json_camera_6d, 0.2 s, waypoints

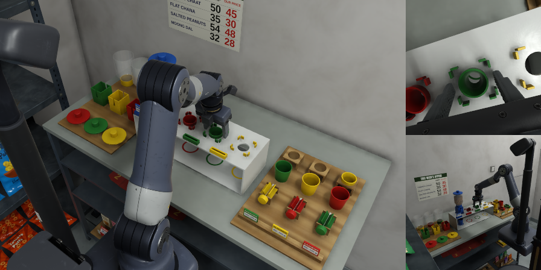R 44 -18 1318, 11 60 79, 82 40 -42, 68. Base. Camera 1053, 1 -72 -69
{"arm": {"position": [0.044, -0.018, 1.318], "rotation": [0.566, -0.696, 0.441, 0.816, 0.399, -0.418], "gripper": 0.068}, "base": [0.000, 0.000, 0.000]}

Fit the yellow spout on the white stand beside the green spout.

{"arm": {"position": [0.055, -0.029, 1.304], "rotation": [0.566, -0.696, 0.441, 0.816, 0.399, -0.418], "gripper": 0.068}, "base": [0.000, 0.000, 0.000]}
